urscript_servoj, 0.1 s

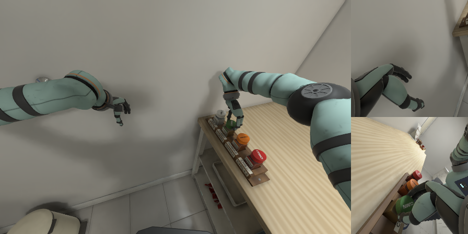R joints 106 35 -113 45 -105 143 -48, 553 -226 102, 0 0 -100, -96 -27 0, 38, tips 12 14 104, 18 64 105, 3 65 105. L joints 81 83 -58 126 95 -91 94, 488 235 178, 0 0 -100, -100 0 0, 55, tips 13 -6 105, 18 -74 106, 4 -73 105. Torso joints 225. Base. Camera 159 7 494, 73 5 -68, 6 -100 -1
servoj([1.8508, 0.6144, -1.9781, 0.7890, -1.8326, 2.4873, -0.8404]) # right
rq_move(134) # right
set_thumb([0.012, 0.014, 0.104]) # right
set_index([0.018, 0.064, 0.105]) # right
set_middle([0.003, 0.065, 0.105]) # right
servoj([1.4169, 1.4405, -1.0171, 2.2005, 1.6552, -1.5809, 1.6371]) # left
rq_move(80) # left
set_thumb([0.013, -0.006, 0.105]) # left
set_index([0.018, -0.074, 0.106]) # left
set_middle([0.004, -0.073, 0.105]) # left
set_torso([0.225])
set_base([0.000, 0.000, 0.0000])

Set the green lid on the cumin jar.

servoj([1.8154, 0.6270, -1.9340, 0.7283, -1.7854, 2.5155, -0.6909]) # right
rq_move(178) # right
set_thumb([0.012, 0.017, 0.104]) # right
set_index([0.018, 0.062, 0.104]) # right
set_middle([0.003, 0.064, 0.105]) # right
servoj([1.4161, 1.4407, -1.0168, 2.1998, 1.6553, -1.5797, 1.6356]) # left
rq_move(82) # left
set_thumb([0.014, -0.005, 0.105]) # left
set_base([0.000, 0.000, 0.0006])
